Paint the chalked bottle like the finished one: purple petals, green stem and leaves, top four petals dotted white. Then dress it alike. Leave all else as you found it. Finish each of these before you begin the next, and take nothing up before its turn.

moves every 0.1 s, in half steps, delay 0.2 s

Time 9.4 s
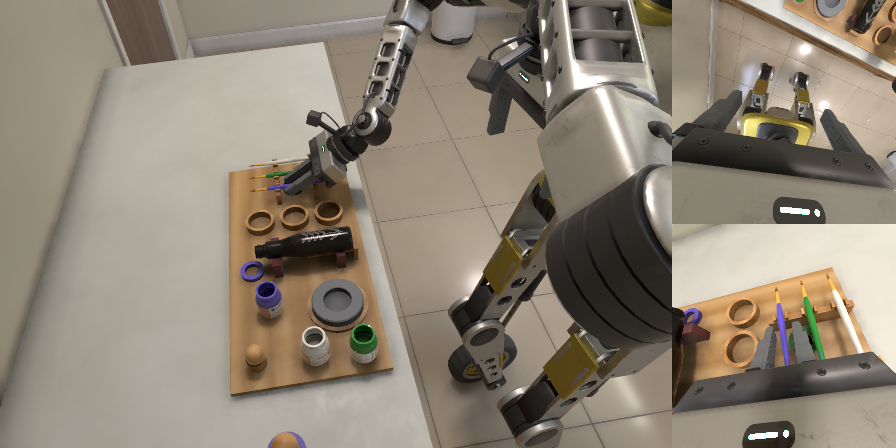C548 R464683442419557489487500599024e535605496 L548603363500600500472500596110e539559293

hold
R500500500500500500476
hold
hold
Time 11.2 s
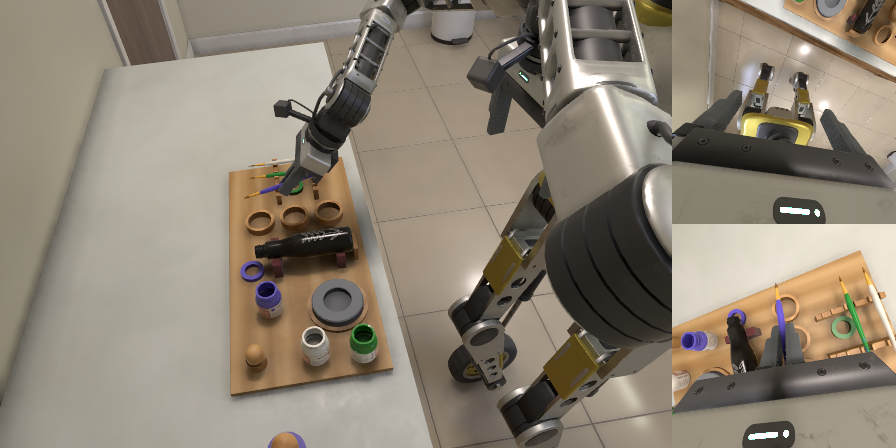C548 R465665419447584495501506600007e521603487 L548602364500600500472500596110e539559293

R509486427497510463500
R507484425497510463500
R507482425497512463500
R507482425495512465500
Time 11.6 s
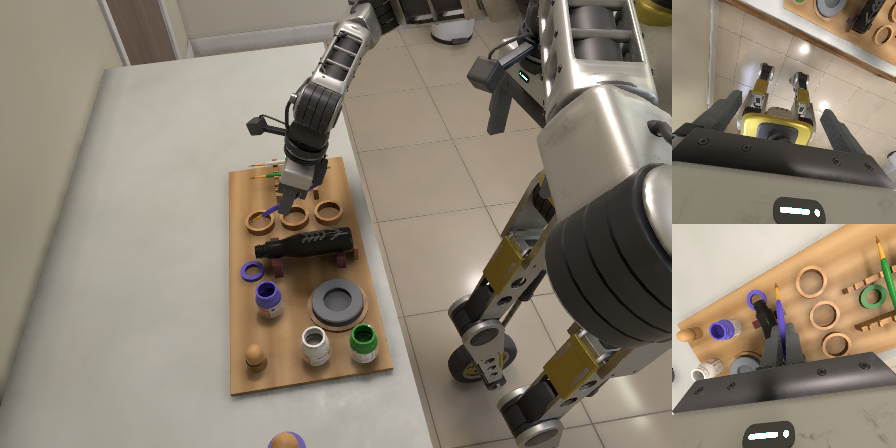C548 R467662402472596497510506599007e510605471 L548602364500600500472500596110e539559293

R509484427495510465500
R509482427497510466500
R506480427498512465500
R506480427498512465500
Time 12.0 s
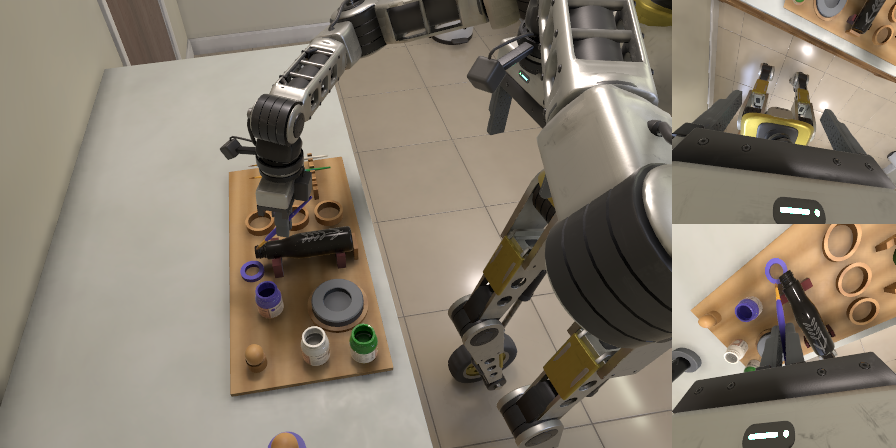C548 R469658386498600496520505598007e502606453 L548602364500600500472500596110e539559293

R508480428496510468500
R508484444496508473500
R504488461497506482500
R501496480499504492500
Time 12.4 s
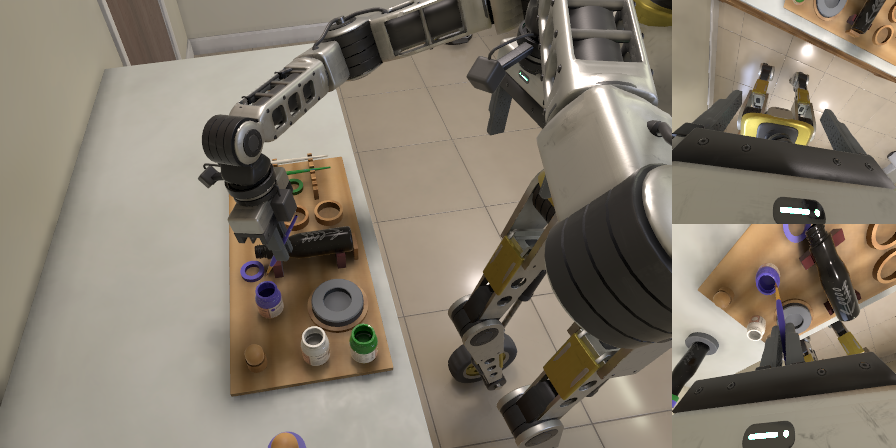C548 R471654371523597493528500596007e499604434 L548602363500600500472500596110e539559293

hold
R500500500500500500500
hold
R499502502
R495514503
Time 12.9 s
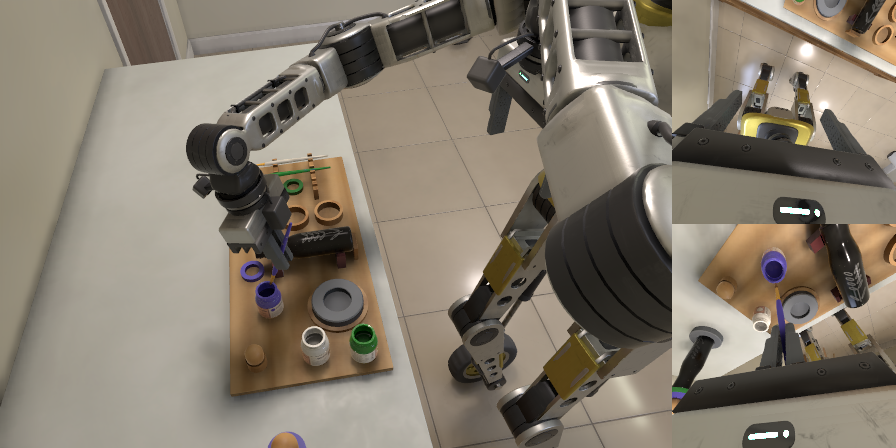C548 R471653369526596492530500595007e499604431 L548602364500600500472500596110e539559293

R489528504
R486538504
R486546504
R488546505
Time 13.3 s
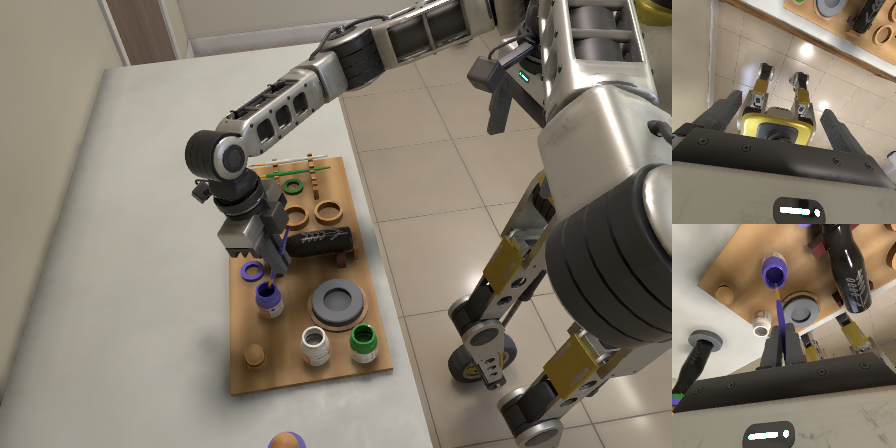C548 R469658369527596492530500595007e500605430 L548603364500600500472500596110e539559293

R488538505500500500500
R492522504
hold
hold
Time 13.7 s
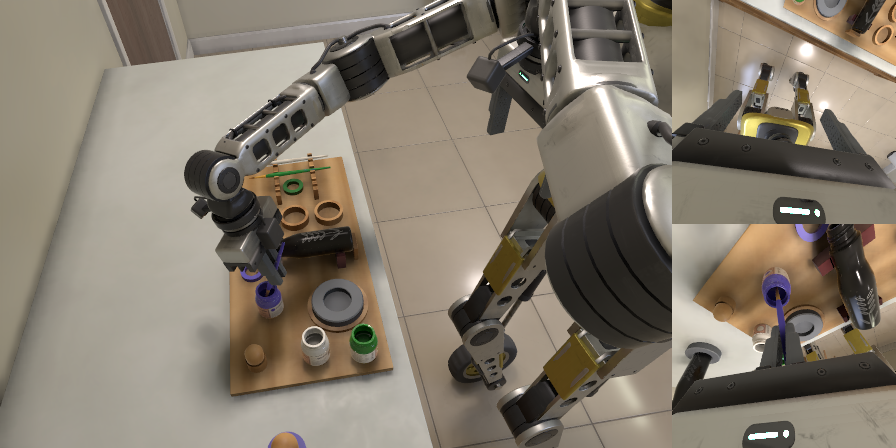C548 R467666370527596492530500595007e501607427 L548603364500600500472500596110e539559293

R500500500
hold
R501498498
R507484498
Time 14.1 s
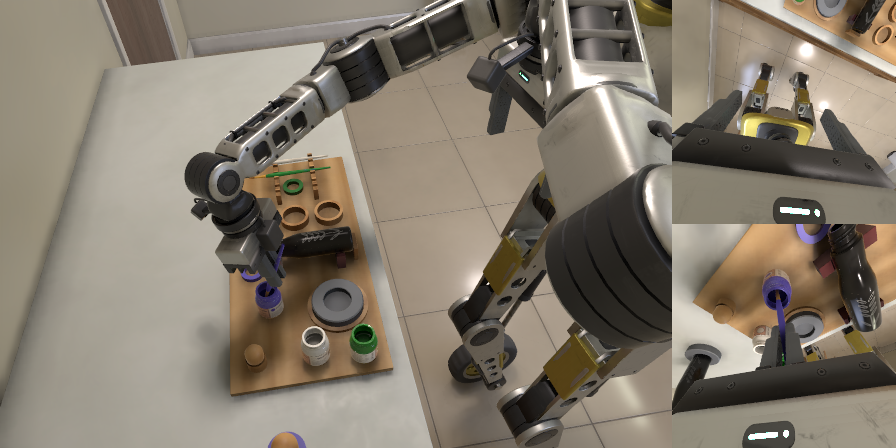C548 R467666370527596492530500595007e501607427 L548603364500600500472500596110e539559293

R511466496
R517448496
R521440499501498498500e491478521
R531446516500492500500
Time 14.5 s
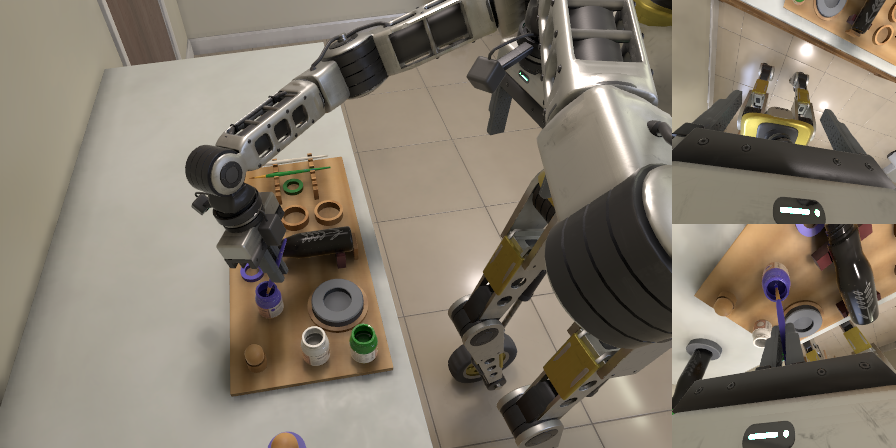C548 R470658369526596492530500596007e500606430 L548603364500600500472500596110e539559293

R542462537500484500500
R551482561502478501500
R552496575500472503500
R554504582500470503500
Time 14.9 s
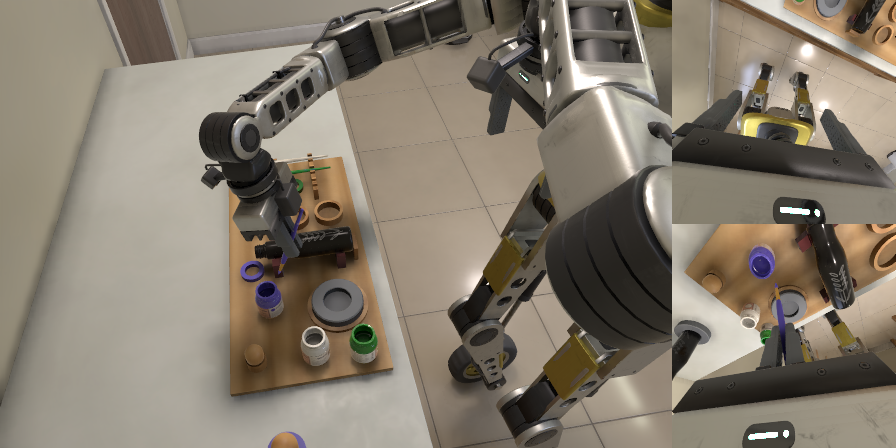C548 R478651377526597495519499598007e500605442 L548602364500600500472500596110e539560293

R554506582502470501500
R551506579502470501500
R548506574502472501500
R532514552500480500500
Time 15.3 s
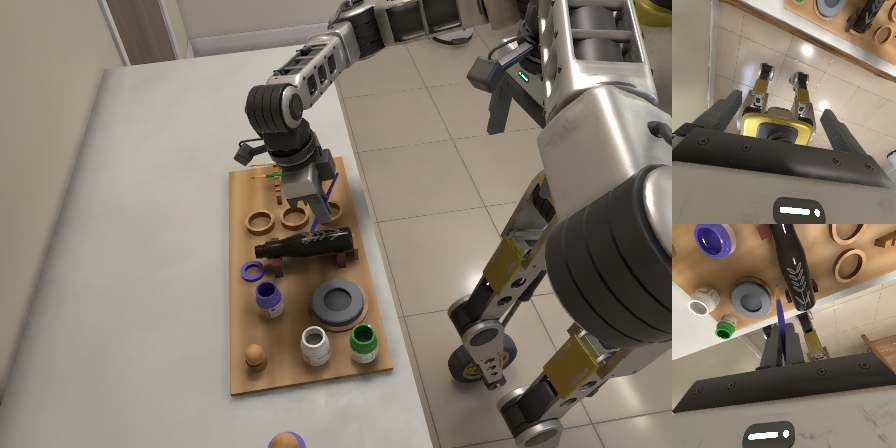C548 R490652397523597502494499600007e504606460 L548602364500600500472500596110e539560293

R517522527500490500500
R507516511500496500500
hold
hold
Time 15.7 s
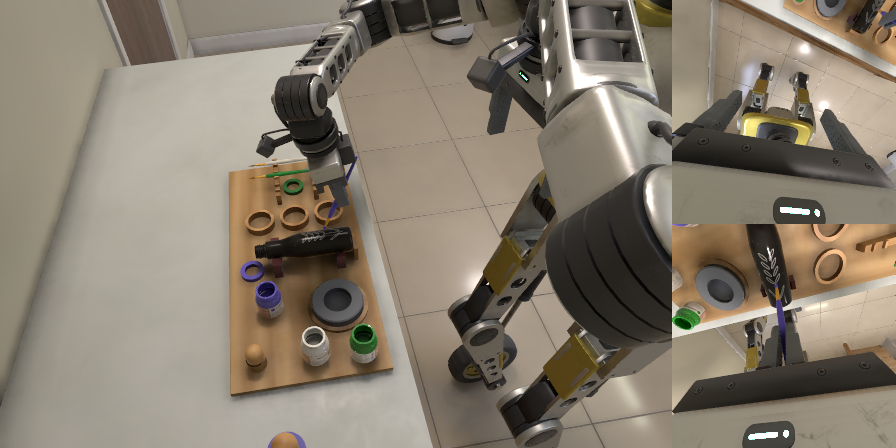C548 R494655402523597504487499599007e508607467 L548603363500600500472500596110e539560293

hold
hold
hold
hold
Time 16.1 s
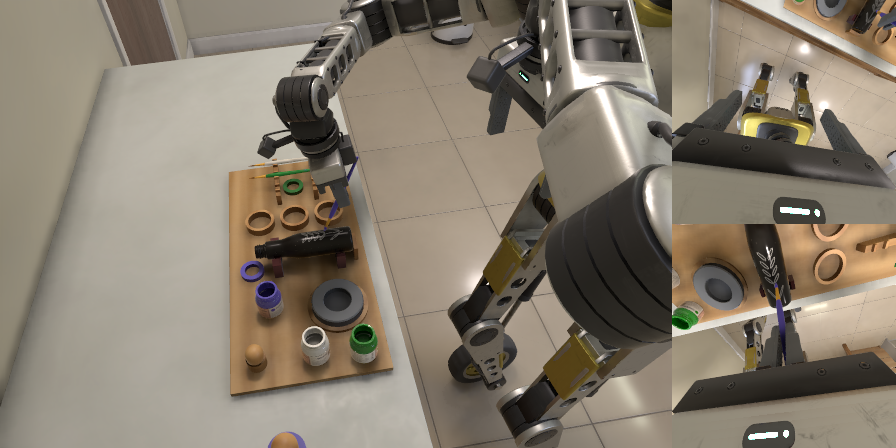C548 R494655402523597504487499599007e508607467 L548603364500600500472500596110e539560293

R498506499
R498510499
R496508502
R493504505
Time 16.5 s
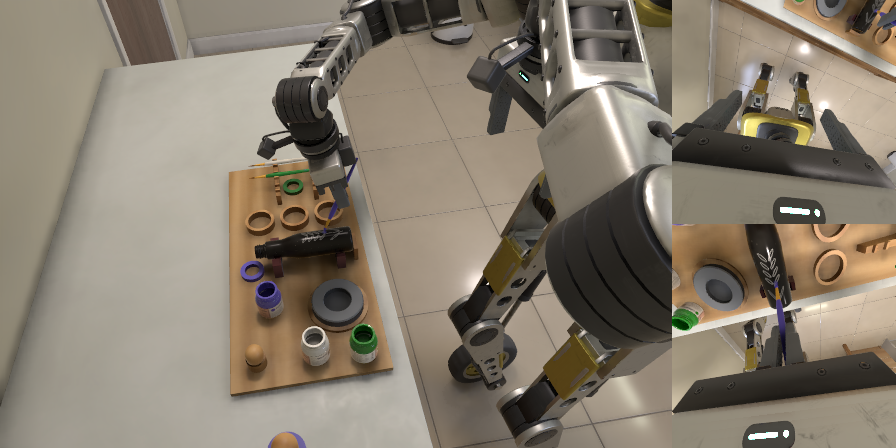C548 R494656402523597504487499599007e508607467 L548602364500600500472500596110e539560293

R491504505
R491506505
R491506508
R491506508
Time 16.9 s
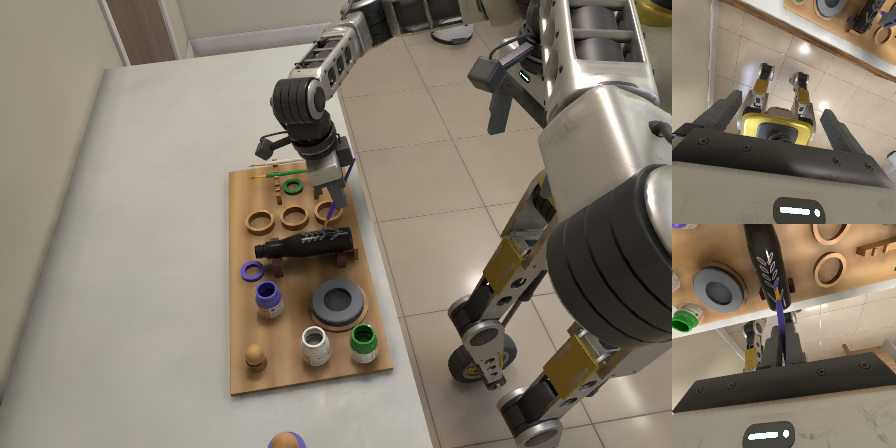C548 R492656403523597503487500599007e508607467 L548602363500600500472500596110e539560293

R494502508
R495498506
R498494493
R501494483
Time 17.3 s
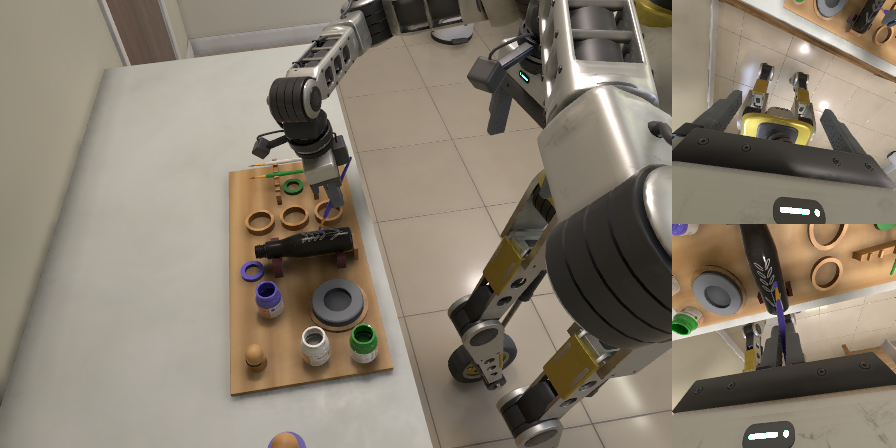C548 R491656404523597504487499599007e508607468 L548603364500600500472500596110e539560293

R500500487
R498506496
R496506502
R493504505
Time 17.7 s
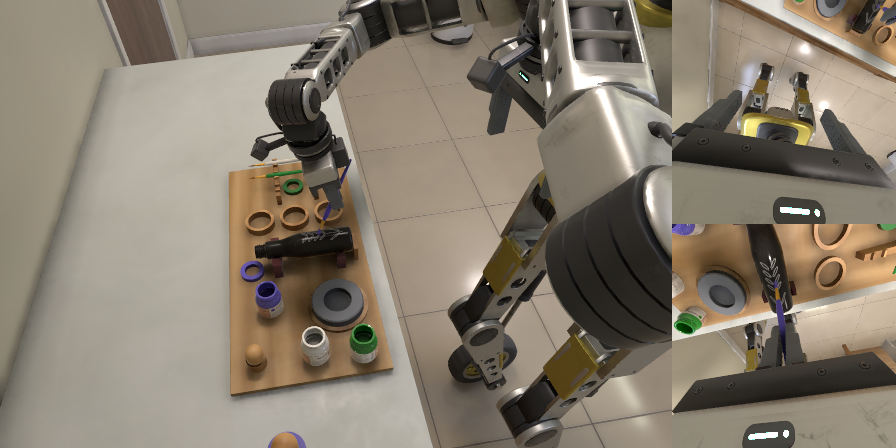C548 R491656402523597504487499599007e507607466 L548602363500600500472500596110e539560293

R492506506
R492506506
R491506508
R491506508
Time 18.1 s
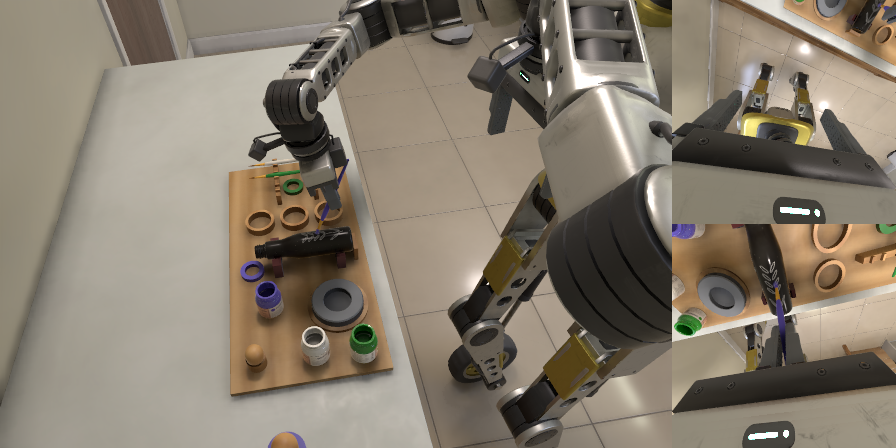C548 R490656403523597503487500599007e508607466 L548602363500600500472500596110e539560293

R492502506
R493498505
R498494493
R501494483
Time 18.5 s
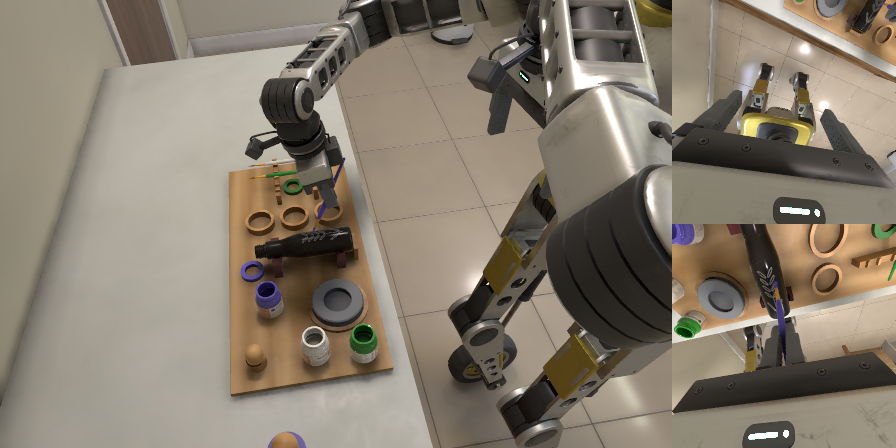C548 R488656404523597504487499599007e508606467 L548603364500600500472500596110e539560293

R500500487
R500506497
R497506503
R493504505
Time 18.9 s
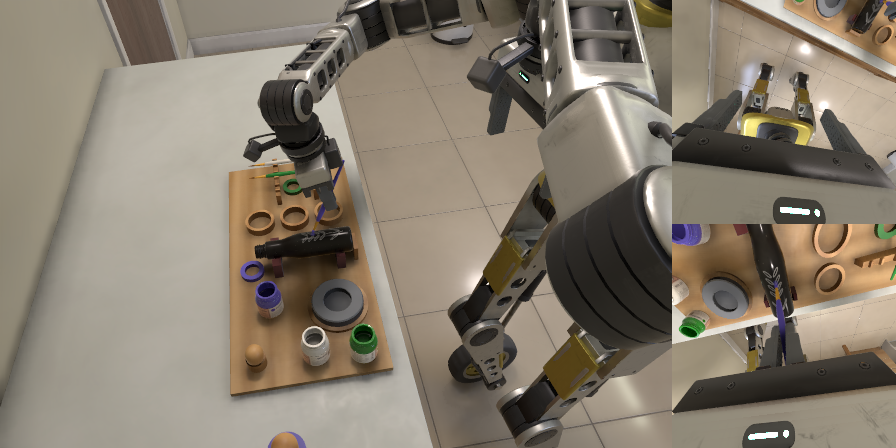C548 R488656401523597504487499599007e507607465 L548602363500600500472500596110e539560293

R492504506
R492506506
R492506506
R492506506
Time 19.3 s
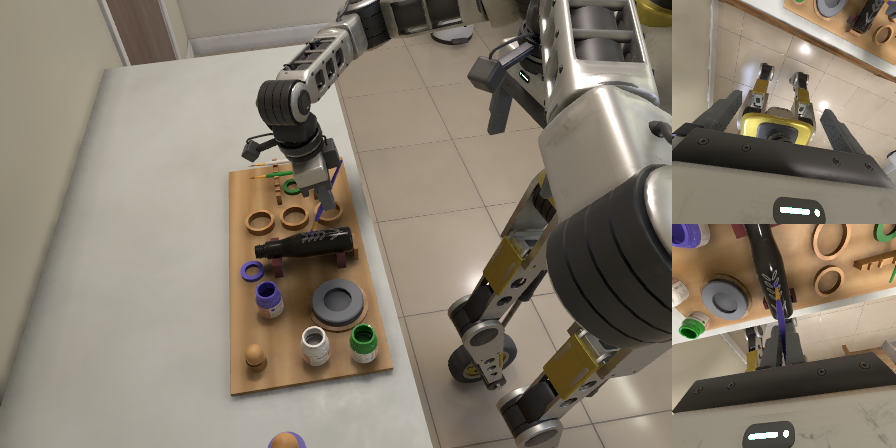C548 R487656402523597503487500599007e507607465 L548602363500600500472500596110e539560293

R492502506
R492498506
R495496496
R500494484e492492488
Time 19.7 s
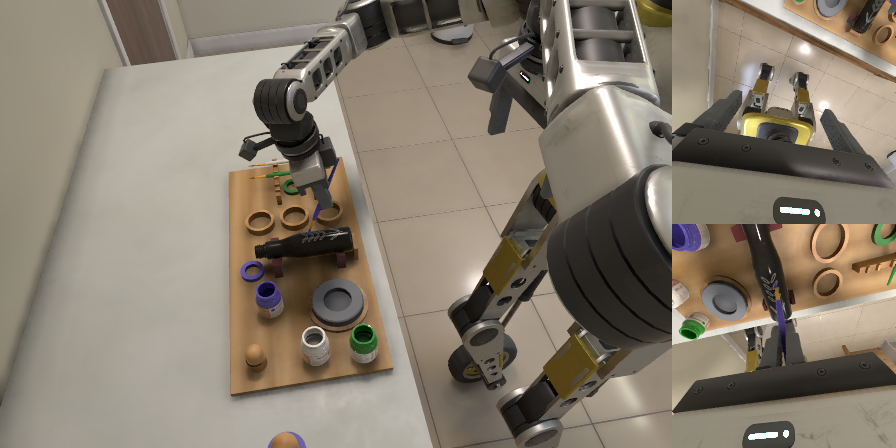C548 R486656403523597504487500599007e507606465 L548603364500600500472500596110e539560293

R500500487
R498506496
R496506502
R493504505
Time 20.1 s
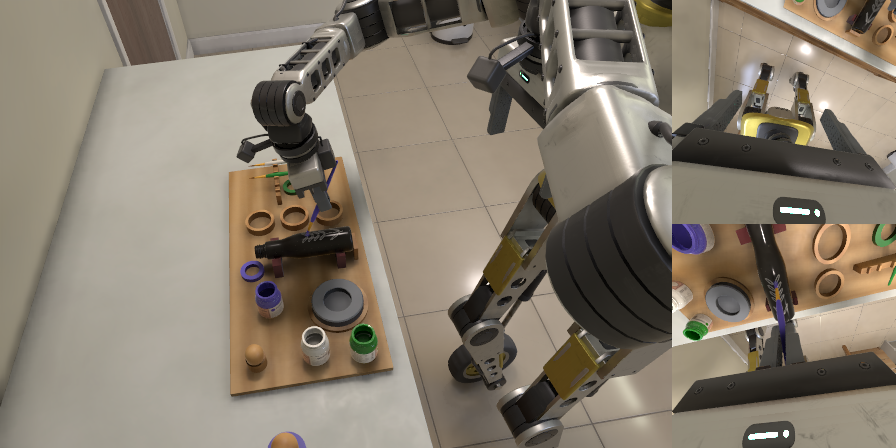C548 R486656401523597504487499599007e506606464 L548602363500600500472500596110e539559293

R492506506
R491506508
R491506508
R491506508
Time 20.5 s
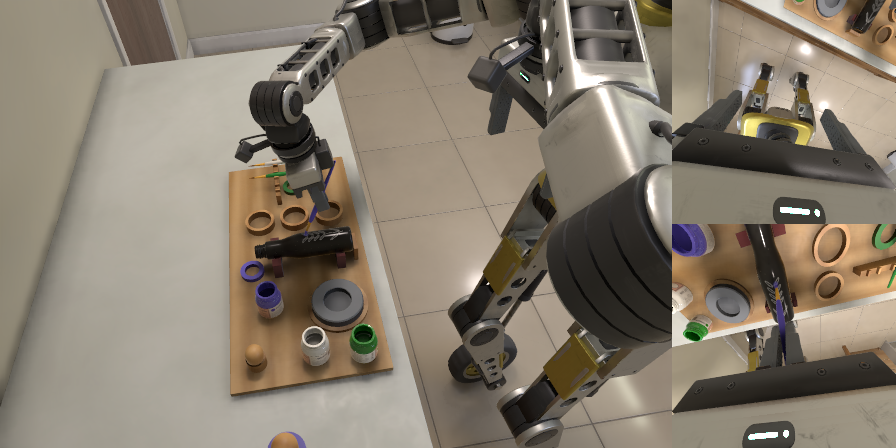C548 R485656402523597503487500599007e506605464 L548602363500600500472500596110e539559293

R494502508
R494498508
R496492507
R501488506
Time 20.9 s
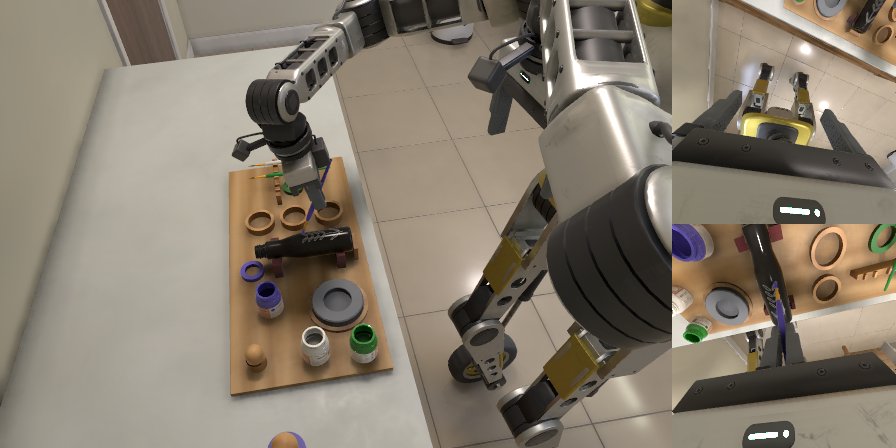C548 R483656403523597504487499599007e506605464 L548603364500600500472500596110e539560293

R500492503
hold
hold
hold
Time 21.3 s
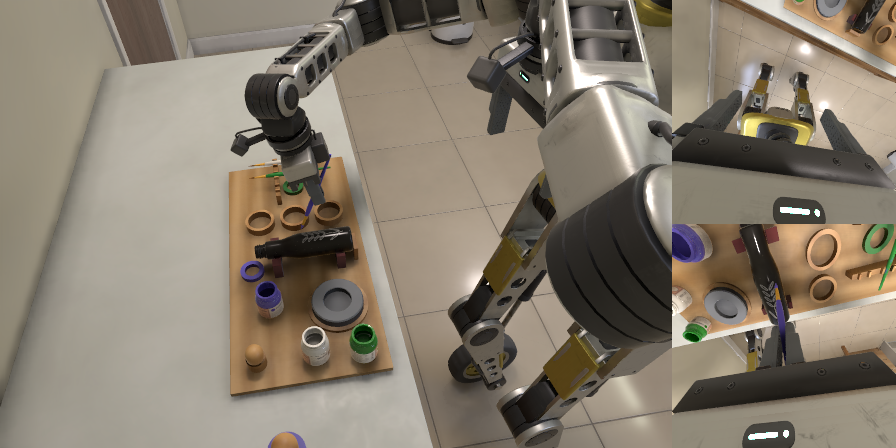C548 R483655404523597504487499599007e506604465 L548602364500600500472500596110e539559293

R498484496500502500500
R494472485500506500500
R486478454500516497500
R477490424500526497500
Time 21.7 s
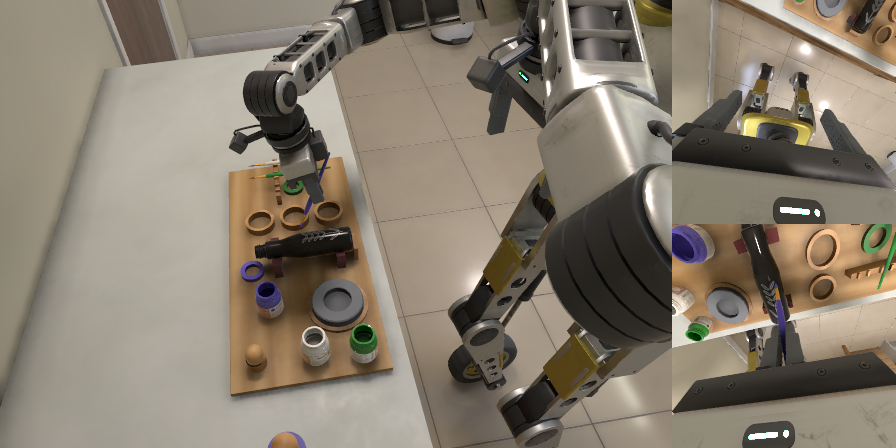C548 R483651403523597503489499599007e505603464 L548602364500600500472500596110e539559293

R472498409500530497500
R470500408498532499500
R469502409498532499500
R469504412500532497500
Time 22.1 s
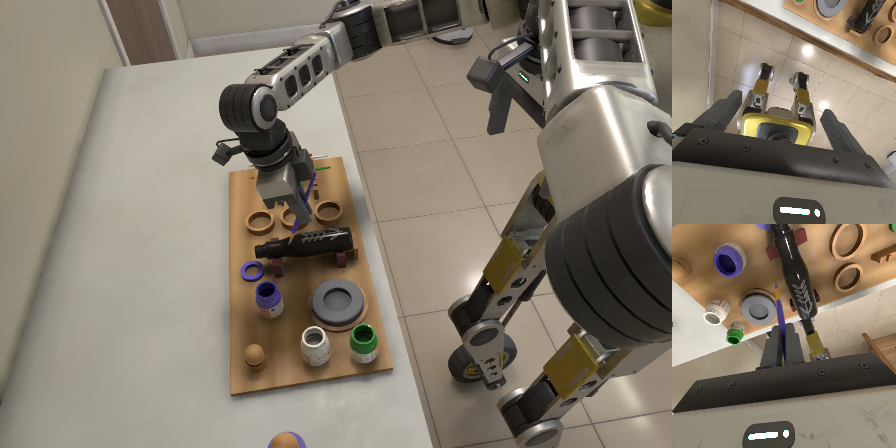C548 R477650384526597498511499599007e500604447 L548602363500600500472500596110e539559293

R471518434501524498500
R474536460500516500500
R477548484499508502500
R480554499
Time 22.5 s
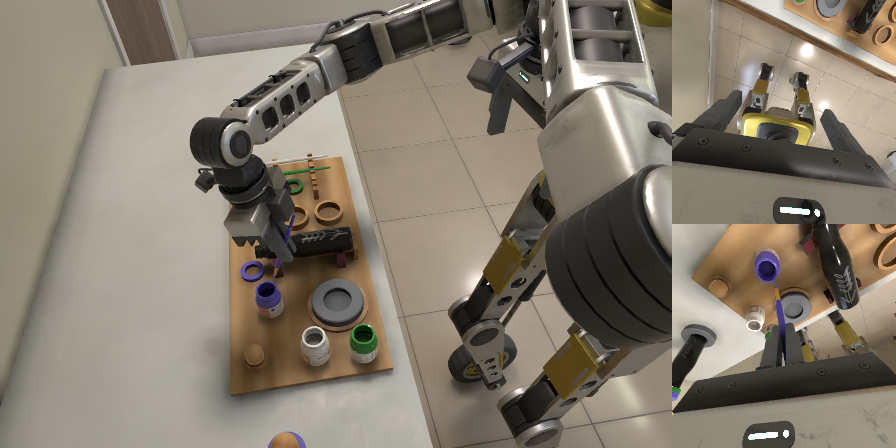C548 R471654370527596493529499596007e499604431 L548602363500600500472500596110e539559293

R482552506
R485544506
R492526504
hold
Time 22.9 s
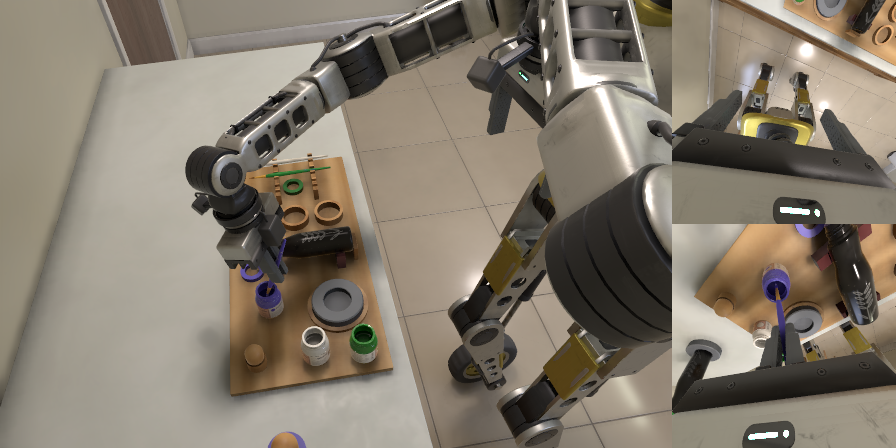C548 R467665370526596493530499595007e501607427 L548602364500600500472500596110e539559293

R500500500
hold
hold
R501496498
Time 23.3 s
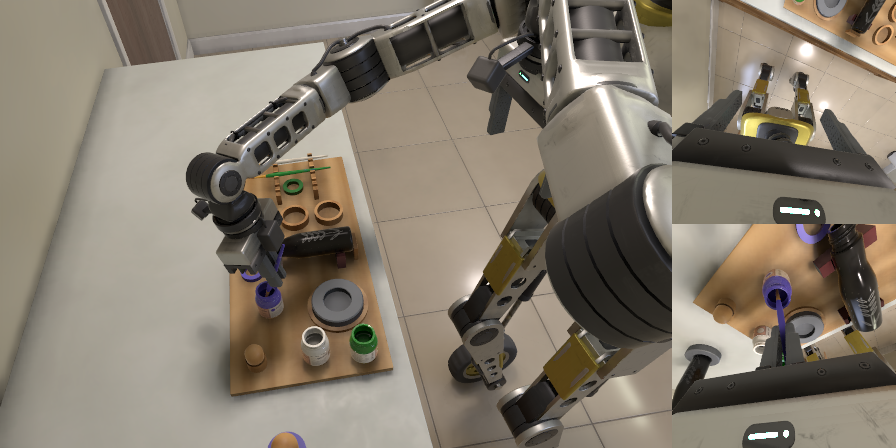C548 R467666370526596493530499595007e501607427 L548602364500600500472500596110e539559293

R507478498
R514458496
R521442497e491478524
R530434504500496500500
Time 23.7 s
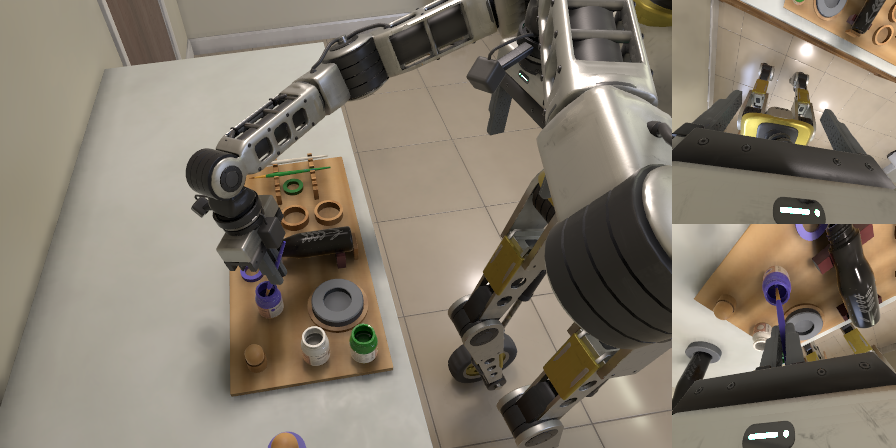C548 R468662370525596493530499595007e500606429 L548602364500600500472500596110e539559293

R543450533500486500500
R554474563502474501500
R563494584500468503500
R565502591500464503500
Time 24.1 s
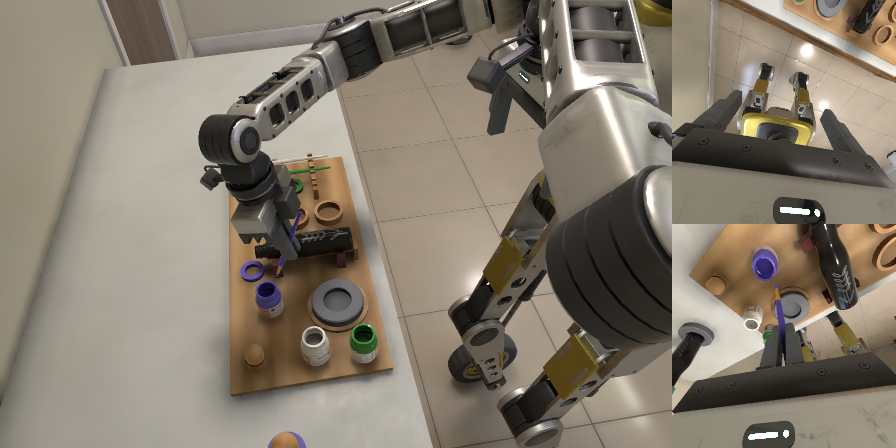C548 R477651376525597496520500598007e500604441 L548603363500600500472500596110e539559293

R564506592500464503500
R559508588502466501500
R543516564502476501500
R526522537500486500500
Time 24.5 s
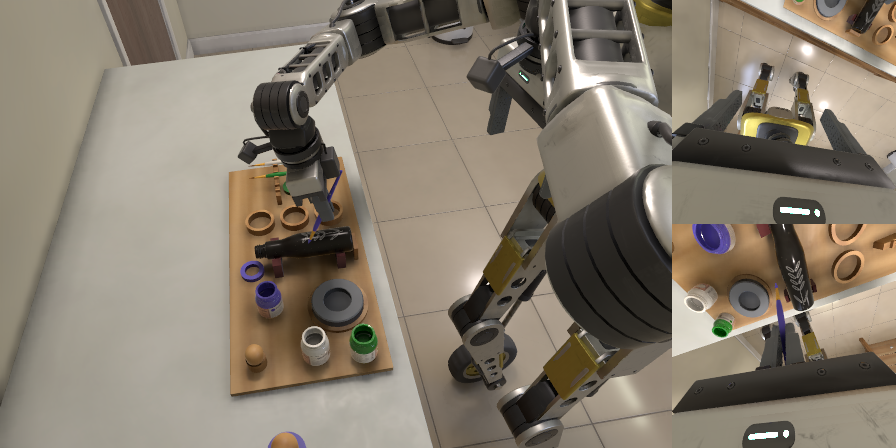C548 R491652396522598502494500600007e505606462 L548602364500600500472500596110e539559293

R512518517501492498500
hold
hold
hold
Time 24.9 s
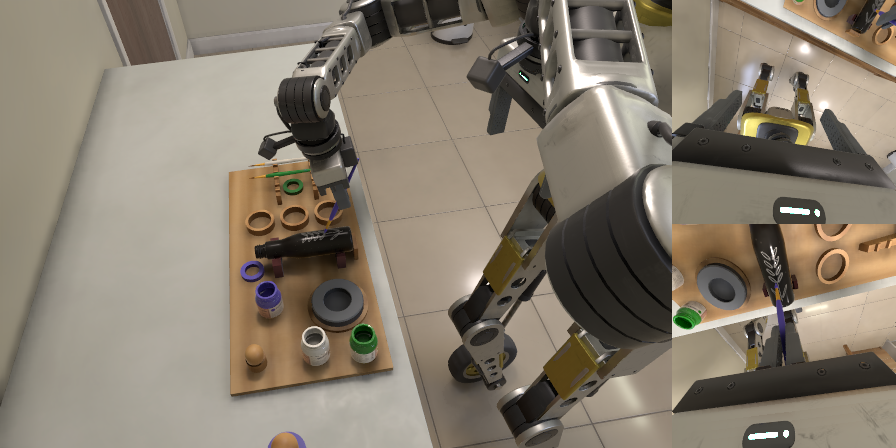C548 R494655401522597504487499599007e508607466 L548602364500600500472500596110e539559293

hold
hold
hold
R498506499
